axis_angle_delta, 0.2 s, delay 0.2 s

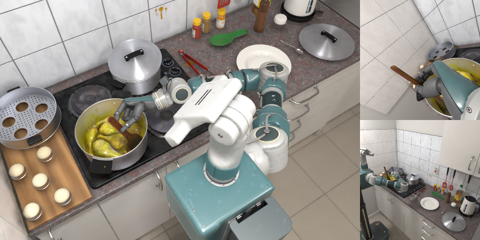R 406 111 227, -46 84 -28, 88 48 0, 2, tips 14 38 124, 23 55 124, 6 54 124, -10 43 56, -22 42 51. Base. Camera -182 248 1084, 49 -30 -82, -52 -85 -1

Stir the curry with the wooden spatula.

position: 0.1 1.7 0.0; rotation: -0.02 0.18 -0.98 3.5; gripper: 0.0; thumb: 0.2 2.9 -1.3; index: -0.2 -1.2 -0.5; middle: -0.1 -1.7 -1.0; ring: 0.0 0.0 0.0; little: 0.0 0.0 0.0
base: 0.0 0.0 0.0
